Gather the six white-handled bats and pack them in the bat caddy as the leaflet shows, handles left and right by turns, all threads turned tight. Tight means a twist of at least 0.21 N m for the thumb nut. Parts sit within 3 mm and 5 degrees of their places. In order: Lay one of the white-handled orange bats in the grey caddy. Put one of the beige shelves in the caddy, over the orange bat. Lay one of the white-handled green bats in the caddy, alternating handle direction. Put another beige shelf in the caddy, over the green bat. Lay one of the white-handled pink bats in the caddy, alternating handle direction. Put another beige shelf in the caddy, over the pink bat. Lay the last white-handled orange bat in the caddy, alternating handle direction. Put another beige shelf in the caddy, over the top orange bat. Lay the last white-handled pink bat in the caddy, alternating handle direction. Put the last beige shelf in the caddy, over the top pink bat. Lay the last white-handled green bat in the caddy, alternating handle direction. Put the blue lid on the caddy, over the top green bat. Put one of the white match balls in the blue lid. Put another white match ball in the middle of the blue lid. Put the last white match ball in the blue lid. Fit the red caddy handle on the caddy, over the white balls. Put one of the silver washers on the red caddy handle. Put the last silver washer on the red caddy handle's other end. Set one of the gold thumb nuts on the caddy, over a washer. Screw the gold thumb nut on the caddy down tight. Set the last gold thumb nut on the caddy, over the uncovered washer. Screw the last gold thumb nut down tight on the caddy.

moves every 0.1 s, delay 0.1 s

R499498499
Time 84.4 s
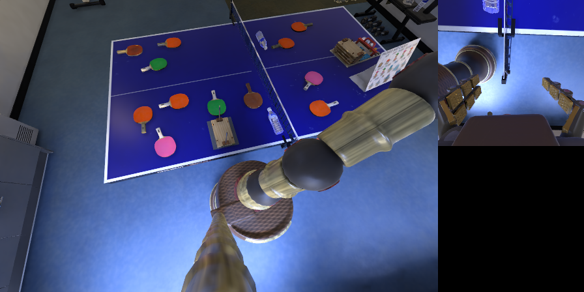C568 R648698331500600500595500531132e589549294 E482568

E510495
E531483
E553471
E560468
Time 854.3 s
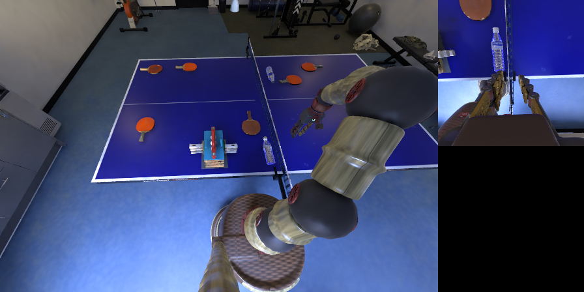C560 R617680372499600499600501506036e575550298 E497560

R551497506
R552497507
R551498506
R551498506
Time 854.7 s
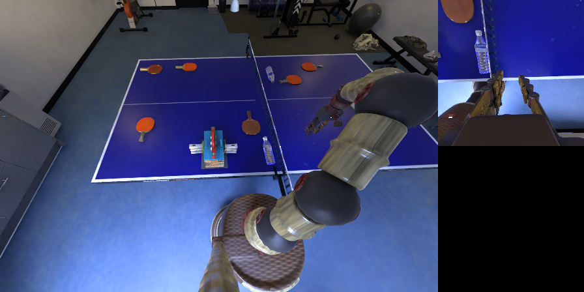C560 R640680376499600499600501506036e586556303 E497560

R551497507
R550497507501499499500
R545498506
R539498504
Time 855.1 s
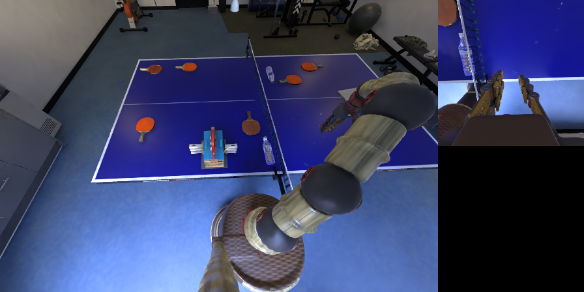C560 R662679379499600499600501506036e598565307 E497560

R528497503
R517497501
R506497500
R500498499
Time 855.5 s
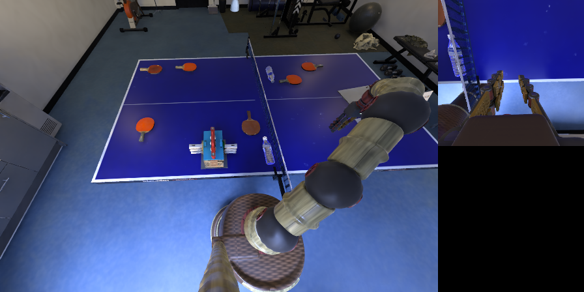C561 R675679381499600500600501507036e605572310 E497560

hold
hold
hold
hold
hold
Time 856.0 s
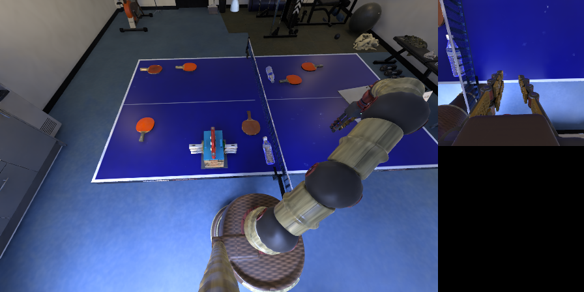C560 R675679381500600500600500507036e606572310 E497560

R497497498
hold
R498498499
hold
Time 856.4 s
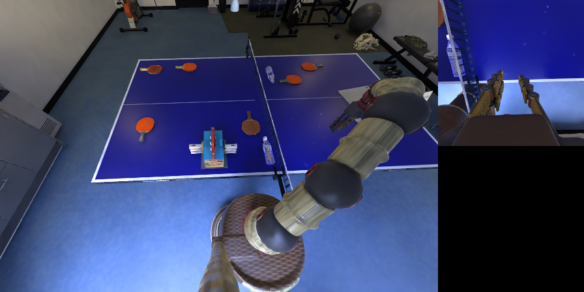C560 R675679381500600500600500507036e606572310 E497560

hold
B496500500
B484500500
B469500500
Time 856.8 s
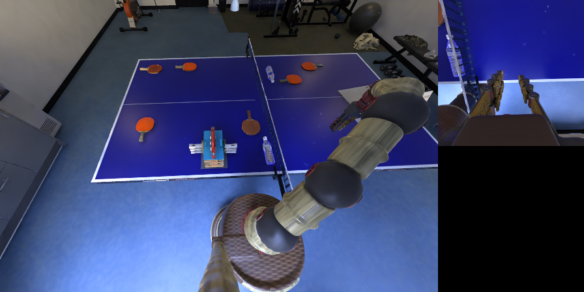C561 R675680380500600500600500507036e606572309 E497560

B456500500
B450500500
B451500500
B458500500
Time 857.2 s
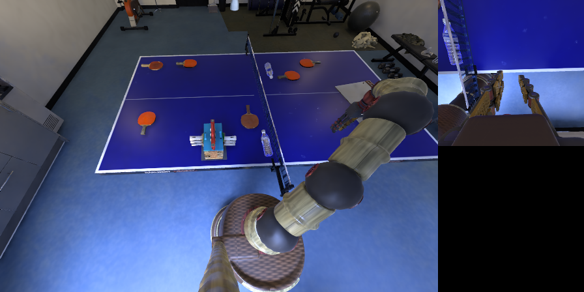C560 R675678380500600500600500506036e605571312 E497560

B472500500
B488500500
B497499500
B500496500
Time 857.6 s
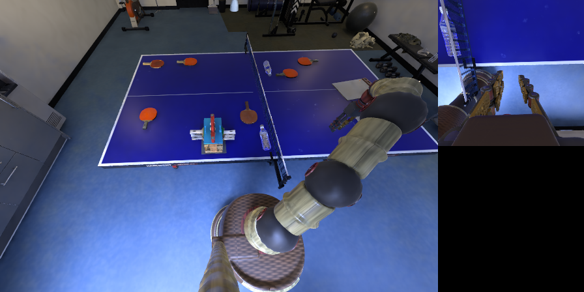C560 R675679383500600500600500507036e606573313 E497560

B499493501
B498491502
B497489503
B496486503
